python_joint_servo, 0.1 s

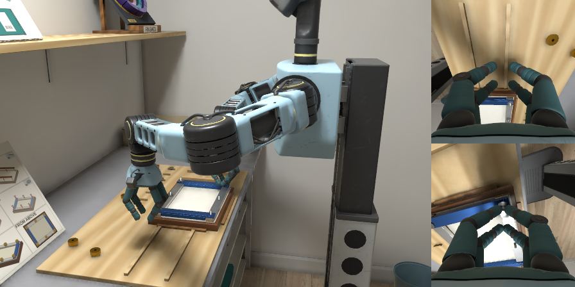R joints 62 47 -88 135 -118 87 103, 296 -102 892, 1 5 -100, -96 26 0, 3, tips 19 -9 131, 19 10 131, -19 7 130, -19 -6 130. L joints 78 67 -88 115 -98 84 49, 424 266 941, 0 0 -100, 100 1 0, 19, tips 18 17 131, 19 -18 131, -19 -17 131, -19 17 131. Torso joints 735. Base. Camera 56 1143 1403, 20 -94 -29, -98 -21 0
right.servo_j([1.076, 0.817, -1.542, 2.354, -2.059, 1.522, 1.798])
right.gripper.move(0.003)
right.move_thumb(0.019, -0.009, 0.131)
right.move_index(0.019, 0.010, 0.131)
right.move_middle(-0.019, 0.007, 0.130)
right.move_ring(-0.019, -0.006, 0.130)
left.servo_j([1.368, 1.161, -1.537, 2.012, -1.709, 1.463, 0.861])
left.gripper.move(0.019)
left.move_thumb(0.018, 0.017, 0.131)
left.move_index(0.019, -0.018, 0.131)
left.move_middle(-0.019, -0.017, 0.131)
left.move_ring(-0.019, 0.017, 0.131)
torso.move(0.735)
base.move(0.000, 0.000, 0.000)

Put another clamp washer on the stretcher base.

right.servo_j([1.074, 0.818, -1.544, 2.353, -2.063, 1.519, 1.797])
right.gripper.move(0.019)
right.move_thumb(0.019, -0.018, 0.131)
right.move_index(0.019, 0.018, 0.131)
right.move_middle(-0.019, 0.016, 0.131)
right.move_ring(-0.019, -0.017, 0.131)
left.move_thumb(0.018, 0.018, 0.131)
left.move_ring(-0.019, 0.017, 0.132)
